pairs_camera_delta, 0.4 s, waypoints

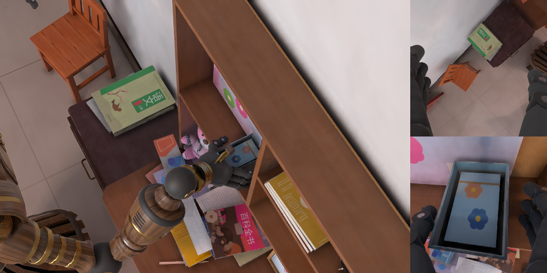R 90 57 1535, 63 -22 75, 62 72 -31, 111, tips 0 -66 145, 23 63 147, 0 63 147, -23 63 147. L -439 -429 1590, 40 29 87, -32 93 -16, 126, tips 0 76 145, 23 -74 147, 0 -74 147, -23 -74 147. Camera 1874, 2 -42 -91

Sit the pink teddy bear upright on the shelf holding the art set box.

R: position x=-21 y=+11 z=-16 rotation rx=+0.2 ry=+0.3 rz=+0.4 grip=+15 thumb thumb_x=+0 thumb_y=-9 thumb_z=+0 index index_x=+0 index_y=+11 index_z=+0 middle middle_x=+0 middle_y=+10 middle_z=+0 ring ring_x=+0 ring_y=+11 ring_z=+0 | L: position x=+0 y=+0 z=+0
